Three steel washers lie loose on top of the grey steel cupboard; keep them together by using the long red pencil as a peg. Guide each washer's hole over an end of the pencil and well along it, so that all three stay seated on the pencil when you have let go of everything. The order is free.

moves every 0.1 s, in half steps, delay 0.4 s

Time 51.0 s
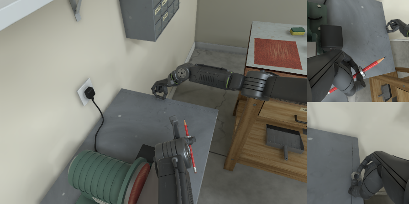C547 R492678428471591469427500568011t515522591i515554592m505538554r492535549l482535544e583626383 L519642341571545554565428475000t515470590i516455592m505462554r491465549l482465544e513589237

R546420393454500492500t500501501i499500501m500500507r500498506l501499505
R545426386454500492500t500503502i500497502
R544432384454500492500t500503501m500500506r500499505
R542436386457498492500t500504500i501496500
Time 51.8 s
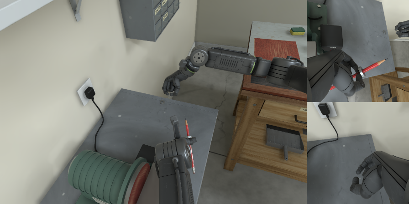C547 R506651400476570433429535562002t515528591i515547592m505536562r492533555l482533550e605619392 L519641341571545554565428475000t514470590i516455592m505462554r491465549l482465544e513589237

Rt500504499
R503498497500500500500t500501499i500498499
R501500502503500500500t500501498i500497498m500500499l500500499
R497508515508500501500t500496499i500503499
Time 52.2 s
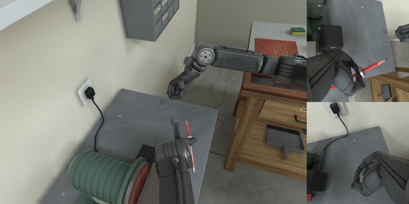C547 R509646390478561424430544556000t515532591i516543592m505536562r492534555l482533550e609618393 L519641341571545554565428475000t514470590i516455592m505462554r491465549l482465544e513589237

R493520535517502501500t501499499m500501500l500501500
R488536557527502504500t500493500i499510500m500500501l500500501
R485548573535504504500t500489501i498514500
R482554581539504503500t499486502i498515500
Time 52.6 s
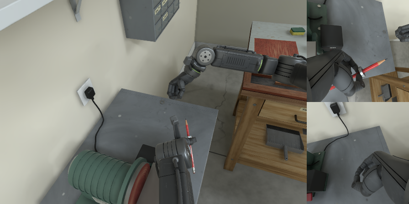C547 R509646390478561424430544556000t514533590i516543592m505536562r492534555l482533550e609619393 L519641341571545554565428475000t514470590i516455592m505462554r491465549l482465544e513589237

R479560583541504505500
R476564580542506506500t499495500
R475568573543506508500
R475570563542508506500t500499499
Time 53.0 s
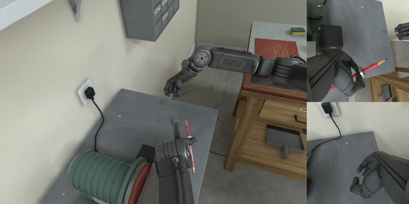C547 R507652400476572434430534563009t514524590i515554591m505537563r492534555l482533550e607619392 L519642341571545554565428475000t514470590i516455592m505462554r491465549l482465544e513589237

R477570551539508506500
R480560535534508506500
R484546521525506505500 Lt502497499
hold
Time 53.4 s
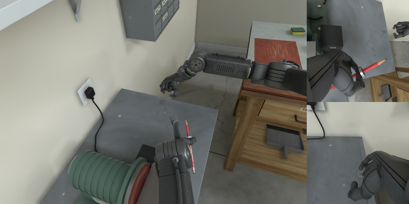C547 R502666416472585456431514571019t513517591i514562591m505536563r492534555l482533550e601623390 L519642341571545554565428475000t514470590i516455592m505462554r491465549l482465544e513589237

R497510503
R502502499
hold
hold
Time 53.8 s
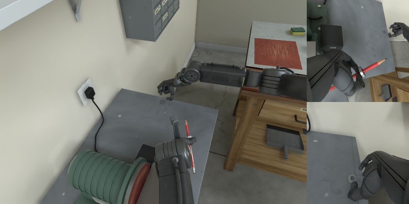C547 R499674422469590470433502575020t514517591i514562591m505536563r492534555l482533550e598627387 L519642341571545554565428475000t515470590i516455592m505462554r491465549l482465544e513589237

R496510495
R489520493
R486528493
R489528493
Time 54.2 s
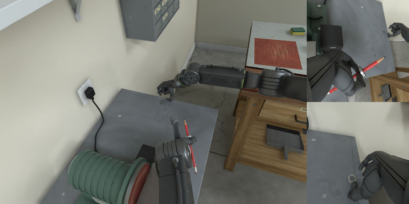C547 R499675422468590472434500575020t514517591i514562591m505536563r492534555l482533550e597627387 L519642341571545554565428475000t515470590i516455592m505462554r491465549l482465544e513589237

R495526494
R499522496
R500514497
hold
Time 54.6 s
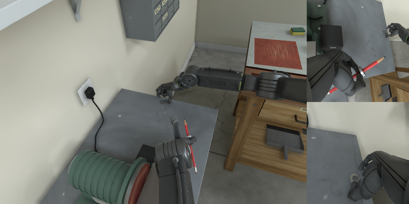C547 R497679422468590471434500575020t514517591i514562591m505536563r492534555l482533550e595629385 L519642341571545554565428475000t515470590i516455592m505462554r491465549l482465544e513589237

hold
Rt500503501i500498501
Rt500505501i500496501
Ri500496501
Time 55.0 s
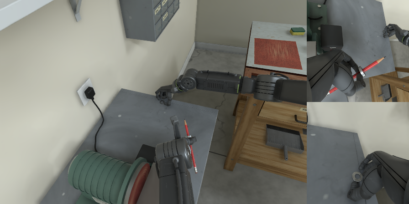C547 R496682421468590472434500575020t514517590i514561591m505536563r492534555l482533550e593630384 L519641341571545554565428475000t515470590i516455592m505462554r491465549l482465544e513589237

Ri500495500
Rt499503500i500495500
Ri500495500
Rt499503500i500496501
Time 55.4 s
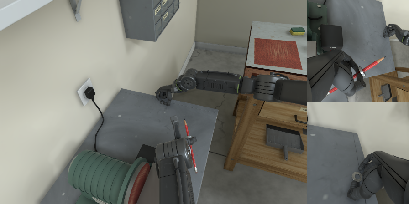C547 R496682422468590472434500575017t515519591i514559591m505536563r492534555l482533550e592630384 L519641341571545554565428475000t515470590i516455592m505462554r491465549l482465544e513589237

Rt499504500i500496500
Rt499502500i500499500
Rt499502499i500498499m500500499l500500499
Rt499504498i500496498m500500497r500500498l500500498
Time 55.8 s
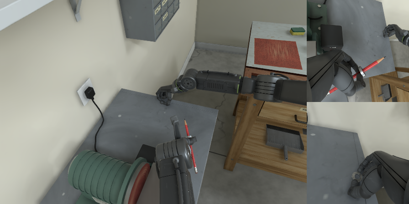C547 R496682421468590472434500575012t515521590i515553591m505536562r492534555l482533550e592630384 L519641341571545554565428475000t515470590i516455592m505462554r491465549l482465544e513589237

Rt499503499l501500498
Ri501496499m500500497r500500497l501500498 Lt499497499
Rm500500497l501500498
hold
Rm500500497r500500498l500500498
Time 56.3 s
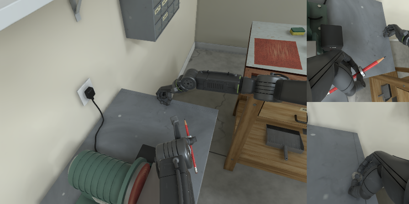C547 R496682421468590472434500575011t515522590i515554591m505536561r492534555l482533550e592630384 L519641341571545554565428475000t515470590i516455592m505462554r491465549l482465544e513589237

hold
R502500496
R502492496m500501498r500501498l500501498
R506480498
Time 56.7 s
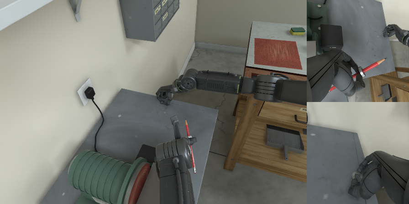C547 R496682421468590472434500575010t515522590i515554591m505536558r492533552l483533547e592630384 L519641341571545554565428475000t514470590i516455592m505462554r491465549l482465544e513589237

R514466501
R525446495494500500500t500501499r499501499l500501500
R536430480483500496500t500500499i500497499m500500501r499501500
R540416461471500493500m500500502r500501501l500500501
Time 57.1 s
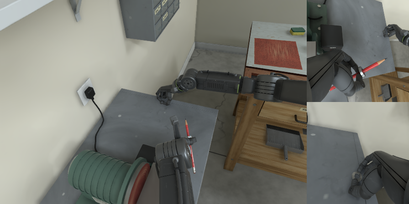C547 R496682421468591472434500575011t515523591i515554592m505537555r492534550l482533545e593630384 L519642341571545554565428475000t514470590i516455592m505462554r491465549l482465544e513589237

R543412440461500491500
R542412423455498491500t500501499r500500501
R540414411453498490500t500503499i500496498e538462523
R538418402451496492500i501495498
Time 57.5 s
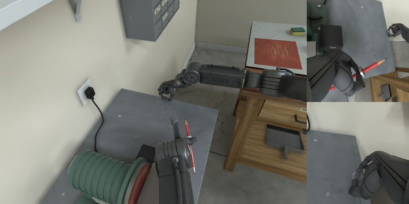C547 R500673420469589467434505575011t515522591i515554592m505537555r491535549l482534545e598627387 L519641341571545554565428475000t514470590i516455592m505462554r491465549l482465544e513589237

R536424397451496494500t500504499r500500499
R535428392451496494500m500500499l500500499
R533432391451496494500
R532434389452496496500m500500498r500501499l500501499
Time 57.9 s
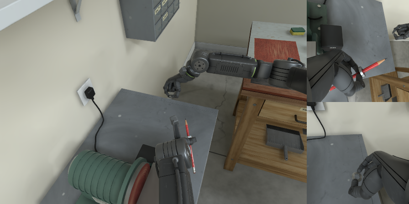C547 R506658407473580446435526571011t515522591i515553592m505537556r492535550l482534545e606621391 L519641341571545554565428475000t514470590i516455592m505462554r491465549l482465544e513589237

R531436388451496497500
R529438386452494499500
R529440389452494499500
R527446399457494499500
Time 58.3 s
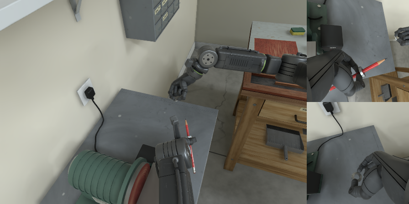C547 R512646388476563426435546560011t515522591i515553592m505537555r492535549l482534545e612618393 L519642341571545554565428475000t514470590i516455592m505462554r491465549l482465544e513589237

R522454418465496498500
R516468442474496501500
R510482468
R506492485t501503498
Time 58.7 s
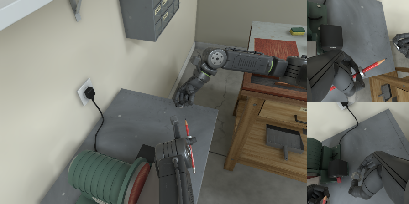C547 R516635369478541411434561544011t515522591i515553592m505537554r492536549l482535544e615619392 L519642341571545554565428475000t514470590i516455592m505462554r491465549l482465544e513589237

R503496495i500497499m500500501r500499500
Rt500502498m500500502r500499501l500499501
hold
R500498494m500499502r500500501
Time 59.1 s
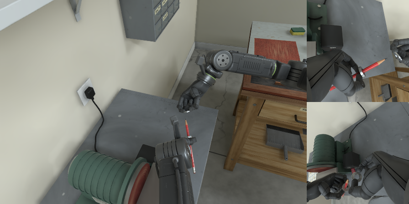C547 R518630360479528406433566534011t515522591i515553592m505537554r492536549l482535544e617622390 L519642341571545554565428475000t514470590i516455592m505462554r491465549l482465544e513589237

R493496482500502500500 Lt502497499
R487496469503504500500
R487500463
R494506465
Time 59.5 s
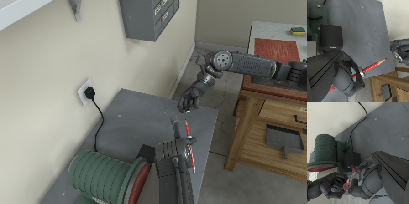C547 R518630360480527406433566534011t515523591i515554592m505537556r492535550l482534545e617623390 L519642341571545554565428475000t514470590i516455592m505462554r491465549l482465544e513589237

R500510469
R504512473
R505516472
R507518468
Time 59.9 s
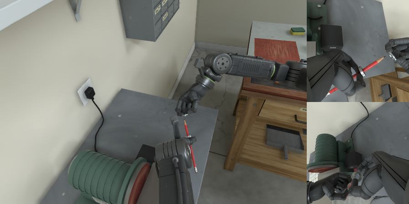C547 R516630356478528407433566535010t515523591i514554592m505536557r492535550l482534545e615623390 L519642341571545554565428475000t516471590i516455592m505462554r491465549l482465544e513589237

R507522462i501495498r500500501l501500501
R508524459t500502499
R507518468t500503499m500501499r500500499l501500500
Ri501494498
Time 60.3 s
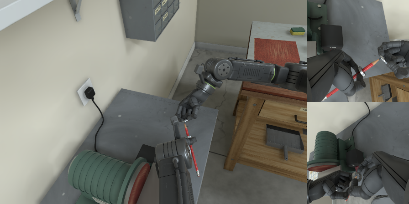C547 R516632352478529407433565536010t515523591i515554592m505536557r492535550l482534545e615624389 L519642341571545554565428475000t515471590i516455591m505462554r491465549l482465544e513589237

Rm500501498l500501498
hold
Rr499501499
hold
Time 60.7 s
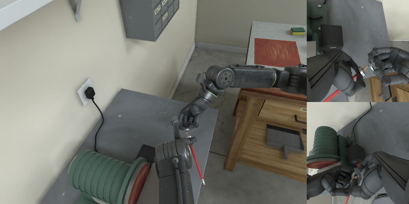C547 R517636346478529407433565536010t515522591i515554592m505537556r492535550l482534546e616626388 L519642341571545554565428475000t515471590i516455592m505462554r491465549l482465544e513589237

R502496499
R501494502
R500494506 L502498499504504502500
R498494507i501495498 L500500500511508507500
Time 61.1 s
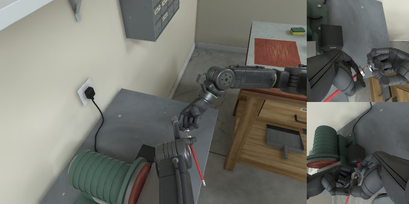C547 R517636346478529407433565536011t515522591i515553592m505538555r492536549l482535544e616626388 L519642341571545554565428475000t515471590i516455592m505462554r491465549l482465544e513589237

R498496507t499502498i500497498r500499500l500499501 L497504500517514511500t500496498
R498498504m500499501r500499501 L494504500523518518500
R498500501m500499502 L494504500521516516500
Rt500502499i501496499r500500501l501500501
